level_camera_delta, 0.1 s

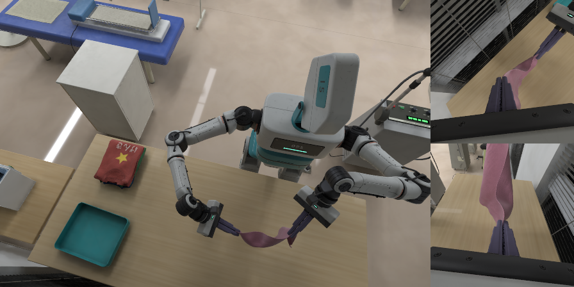R 108 1045 134, 73 63 -27, -34 0 -94, 2. L 288 888 113, -35 81 -47, -63 17 75, 2. Base. Camera 2100, 2 89 46, 100 -2 0

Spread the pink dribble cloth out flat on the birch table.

R487490511503496511498 L500508509504514499498
